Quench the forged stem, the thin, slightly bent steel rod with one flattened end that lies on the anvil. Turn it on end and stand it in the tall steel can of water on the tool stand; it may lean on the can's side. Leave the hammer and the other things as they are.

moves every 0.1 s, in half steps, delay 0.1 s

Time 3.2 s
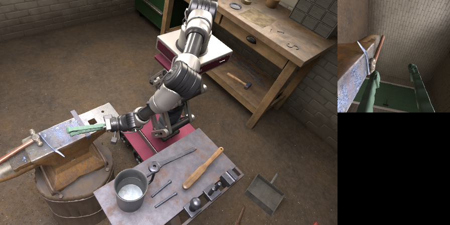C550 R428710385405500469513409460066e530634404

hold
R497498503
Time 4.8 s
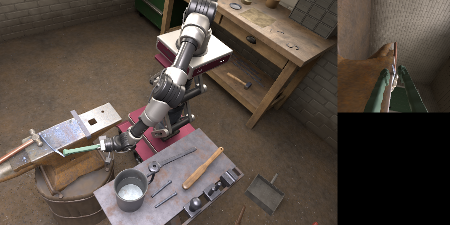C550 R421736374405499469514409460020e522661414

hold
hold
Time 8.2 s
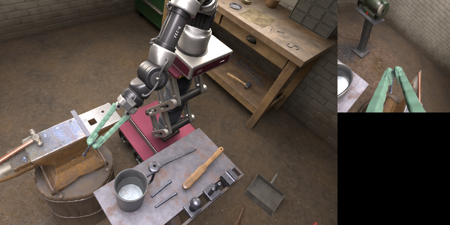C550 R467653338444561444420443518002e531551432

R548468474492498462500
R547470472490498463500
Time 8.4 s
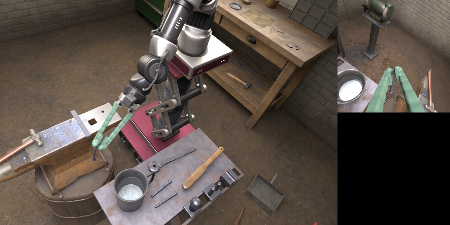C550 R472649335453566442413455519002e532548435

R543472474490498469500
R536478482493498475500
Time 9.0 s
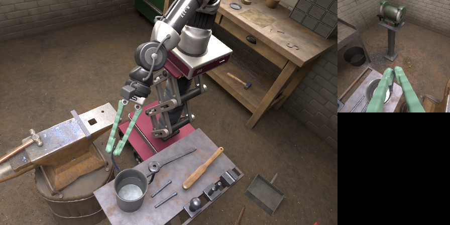C550 R483641327472572436404481520002e542547434

hold
R496502506
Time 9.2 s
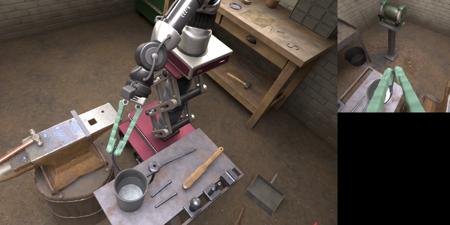C550 R483641327472572436404480520002e542547434

R498504505
R511512495504498498500
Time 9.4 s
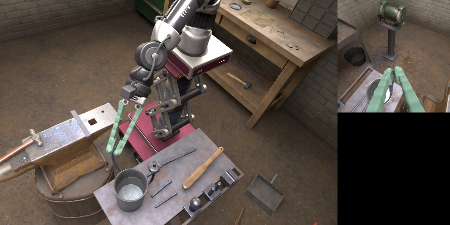C550 R483641327472572436404480520002e542547434

R525524487505498498500
R536542477507500497500
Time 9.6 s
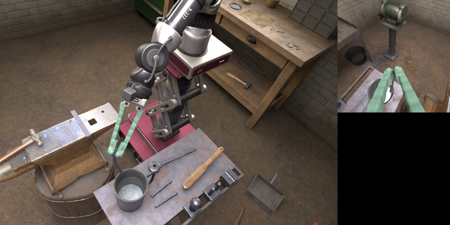C550 R485642325473573437404481519002e543548433

R541560475507500497500
R534578483508500499500
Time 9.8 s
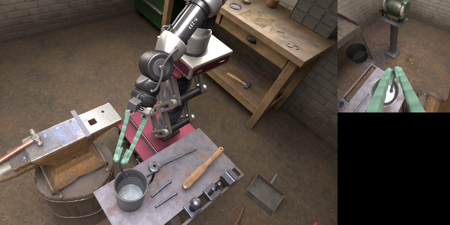C550 R490648322474575439403482518002e547552429

R516584493
R504584500502500499500
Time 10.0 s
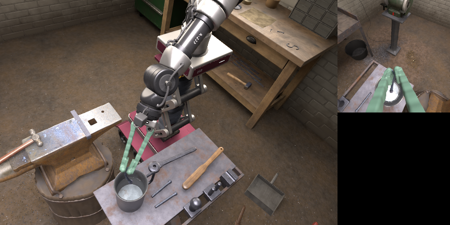C550 R494656320474577442403481518002e550557424

R497584508
R498576510
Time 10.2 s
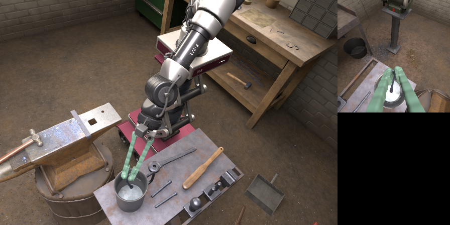C550 R494666319474577442403481518002e548561421

R499574512e463544473
R497570512e454546475
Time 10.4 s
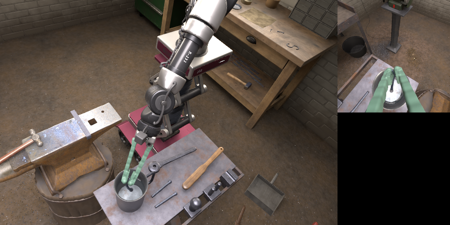C550 R494674320474577442403481518002e542563420

R497564512e449546479
R501554513499498498500e461544482
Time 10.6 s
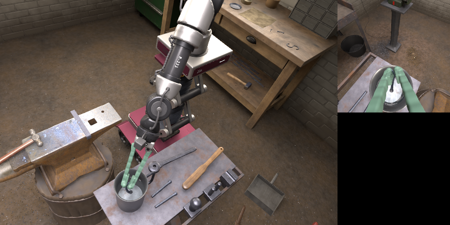C550 R493681320474578443404481518002e533566419

R501540513e477540482
R502524510e508532479
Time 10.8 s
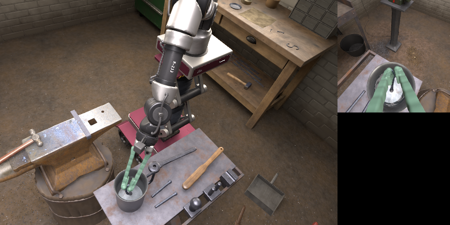C550 R494686320474577442403481518002e525569420

Re531522477
hold
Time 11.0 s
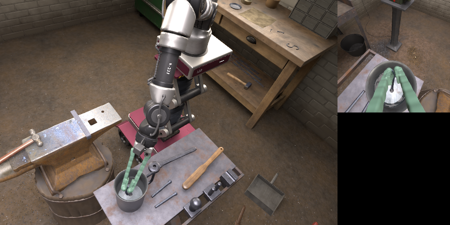C550 R494687320475577442403481518002e521571420

hold
R497506512501500497512
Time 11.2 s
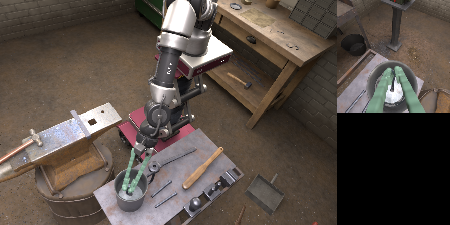C550 R494687320475577442403481517002e521571420

hold
R500504511500500500500
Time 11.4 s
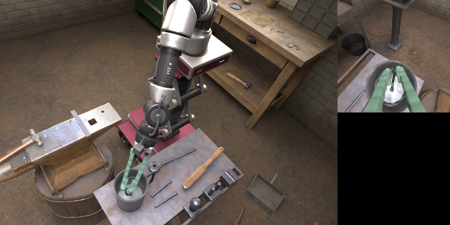C550 R494687320475578442403482517017e521571420

hold
R499502513
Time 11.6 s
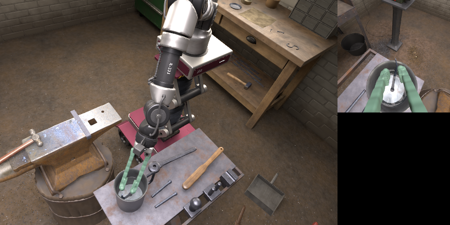C550 R494687320475578442403482517018e522571420

R503488521
R507468530500500500518
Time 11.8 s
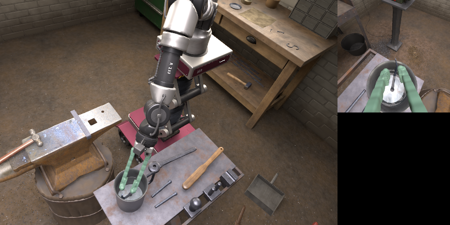C550 R494686320475578442403482517018e522570420

R511444543
R513430553500500500540
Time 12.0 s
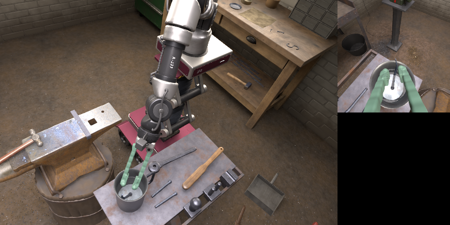C550 R495681322475578442403482517028e523567422

R515426557499500498540
R514432555501500497540
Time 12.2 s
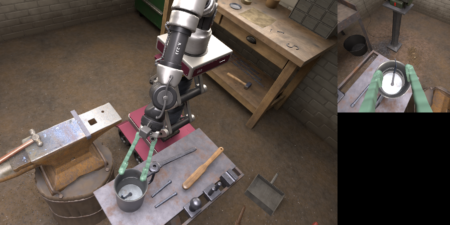C550 R497672327475577442403481517065e526559427

R510446546502500499522
R510464531500502500500
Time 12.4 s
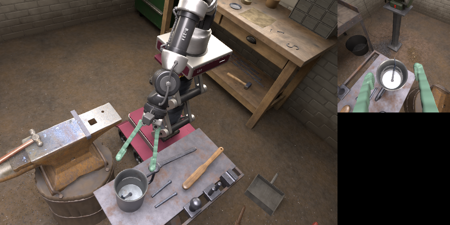C550 R499663331476578442403482517095e533551431

R501488522
hold
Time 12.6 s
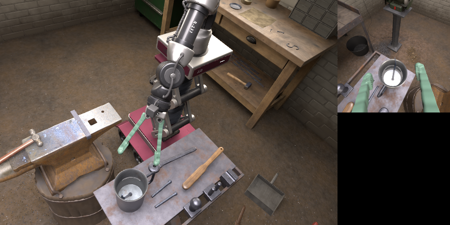C550 R500659333475578442403482517096e540548433

hold
R500508509
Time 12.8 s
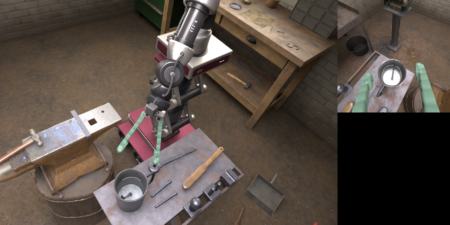C550 R499659333475578442403482518096e541548433

hold
hold
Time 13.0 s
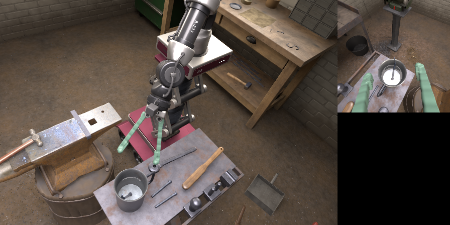C550 R500659333475578442403482518096e541548433

hold
hold
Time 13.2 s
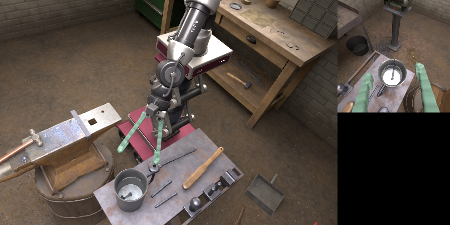C550 R500659333475578442403482518096e542548433

hold
hold
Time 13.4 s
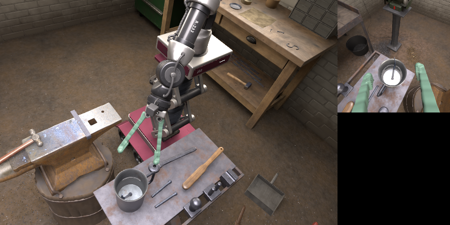C550 R500659333475578442403482518096e542548433

hold
hold
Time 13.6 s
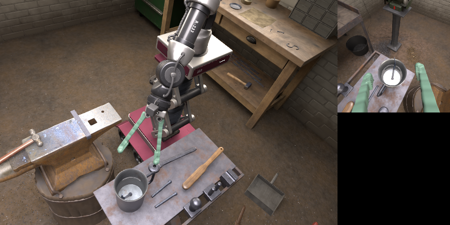C550 R500659333475578442403482518096e542548433

hold
hold
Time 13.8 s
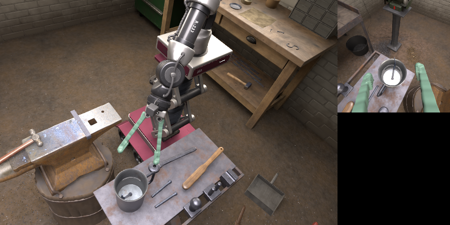C550 R500659333475578442403482518096e542548433

done
